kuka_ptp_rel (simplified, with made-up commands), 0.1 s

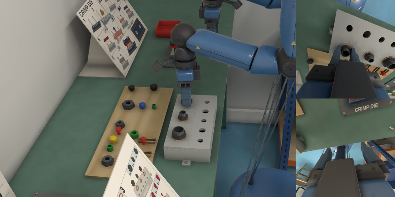R joints -14 -16 130 0 -114 14, 315 -159 130, 0 0 -100, 0 -100 0, 94. L joints -14 -8 111 0 -102 -158, 372 142 59, 0 0 -100, -14 99 0, 31. Torso joints 810. Base. Camera 181 1307 857, 22 -80 -55, -97 -21 -8

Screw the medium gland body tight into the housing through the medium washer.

L: PTP_REL {A1 -0.01, A2 0.03, A3 -0.04, A4 -0.01, A5 -0.03, A6 -0.80}
L: GRIP(21.8)
